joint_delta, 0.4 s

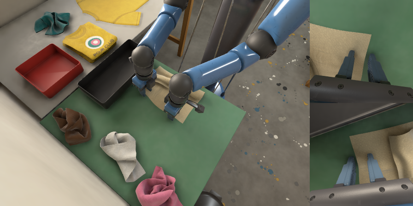R joints -13 3 91 0 -95 -70, 441 -129 813, -2 0 -100, -99 12 2, 29. L joints -25 11 81 0 -93 -65, 460 38 813, -1 0 -100, 100 0 -1, 32. Torso joints 748. Base. Camera 763 158 1503, -38 -28 -88, -60 80 1

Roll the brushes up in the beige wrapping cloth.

R499492504500504504494 L498493505500501502494 B500500500
